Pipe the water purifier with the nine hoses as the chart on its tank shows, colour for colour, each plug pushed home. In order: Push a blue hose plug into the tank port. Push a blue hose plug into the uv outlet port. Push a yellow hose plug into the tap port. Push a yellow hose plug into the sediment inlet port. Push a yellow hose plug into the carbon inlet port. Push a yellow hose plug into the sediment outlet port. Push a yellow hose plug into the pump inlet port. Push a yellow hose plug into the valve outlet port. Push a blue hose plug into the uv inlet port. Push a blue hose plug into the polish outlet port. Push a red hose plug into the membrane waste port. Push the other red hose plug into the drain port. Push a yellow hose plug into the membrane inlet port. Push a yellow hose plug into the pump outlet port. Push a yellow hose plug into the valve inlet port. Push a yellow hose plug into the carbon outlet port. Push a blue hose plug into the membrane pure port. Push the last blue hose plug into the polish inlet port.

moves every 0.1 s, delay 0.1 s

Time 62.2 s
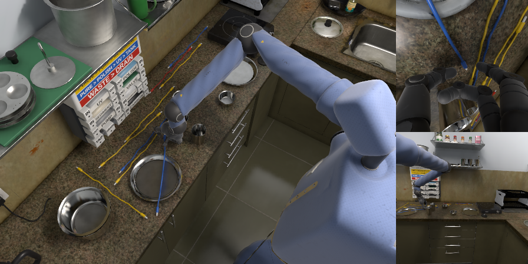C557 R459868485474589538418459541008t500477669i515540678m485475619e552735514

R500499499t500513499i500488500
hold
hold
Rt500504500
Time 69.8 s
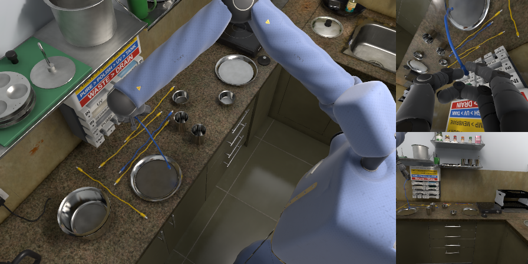C557 R437772446499590544402509481000t500493666i515515676m485475619e527645448

hold
hold
R500500497
hold
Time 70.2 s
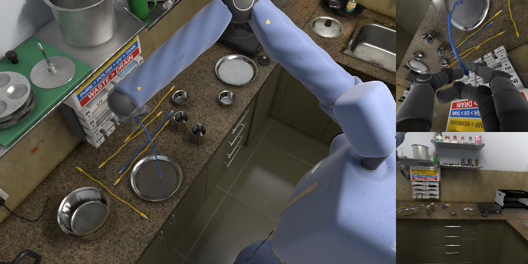C557 R437772446499590544402509481000t500493666i515515676m485475619e527645448

R501499498
hold
hold
hold
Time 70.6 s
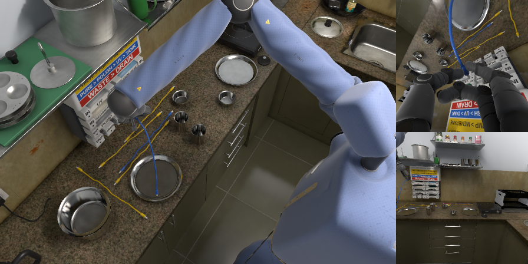C557 R437772446499590544402509481000t500493666i515515676m485475619e527645448

hold
hold
hold
hold
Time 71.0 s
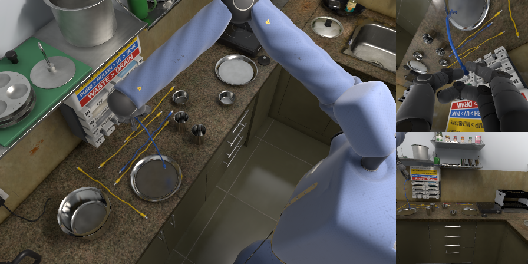C557 R437772446499590544402509481000t500493666i515515676m485475619e527645448

hold
hold
hold
hold
